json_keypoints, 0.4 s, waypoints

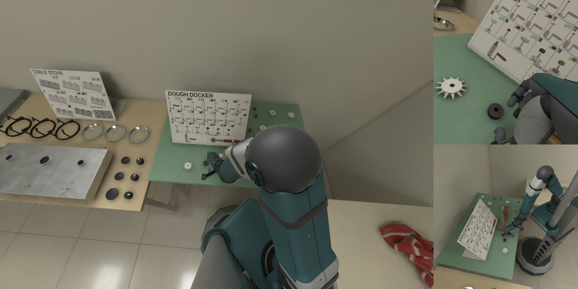R 119 451 30, -26 16 -95, 55 84 0, 25, tips 16 19 107, 17 74 107, 6 44 74. Base. Head 50 62. Camera -18 222 763, 30 36 -88, 76 -65 0
{"arm": {"points": [149.3, 431.4, 144.6, 106.4, 432.1, 30.3, 130.8, 469.6, 30.1], "thumb": [16.0, 19.3, 106.6], "index": [16.9, 74.1, 107.5], "middle": [5.9, 43.9, 74.3]}, "base": [0.0, 0.0, 0.000], "head": [0.865, 1.084]}

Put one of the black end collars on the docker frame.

{"arm": {"points": [158.4, 439.6, 144.5, 116.2, 441.1, 30.0, 141.0, 478.5, 30.1], "thumb": [15.9, 19.4, 105.9], "index": [16.9, 74.3, 107.6], "middle": [5.9, 43.9, 73.7]}, "base": [0.2, 0.0, -0.001]}
